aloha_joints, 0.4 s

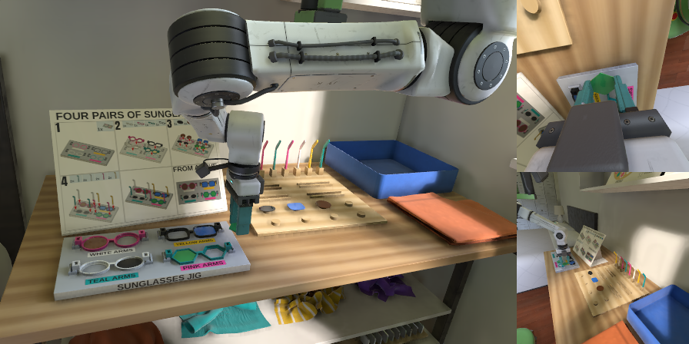R joints -101 90 121 114 -76 -62 66, 557 264 76, 0 0 -100, -99 -14 0, 41. Torso joints 461. Base. Camera -172 419 508, 90 -23 -37, -21 -97 9
[-1.768, 1.566, 2.106, 1.986, -1.332, -1.090, 1.151, 0.43, 0.461, 0.000, 0.000, 0.000]

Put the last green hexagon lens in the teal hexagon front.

[-1.875, 1.562, 2.138, 1.870, -1.375, -1.038, 1.368, 0.38, 0.461, 0.000, 0.000, 0.000]
